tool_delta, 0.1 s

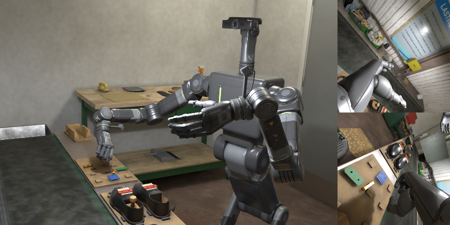R -270 615 1528, -27 93 -26, 58 -5 -81, 15, tips 17 26 106, 17 68 108, 7 43 74, -10 40 66, -21 39 60. L 50 243 1003, -83 12 54, 49 -29 82, 96, tips 15 12 123, 21 -106 124, 4 -106 125, -13 -107 122, -28 -104 102. Base. Camera 688, 1 24 97, 100 -4 0

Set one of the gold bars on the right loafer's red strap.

R494443506498491497501t500500500i499501500m500501499r500500500l500500500 L500500500 B500500500
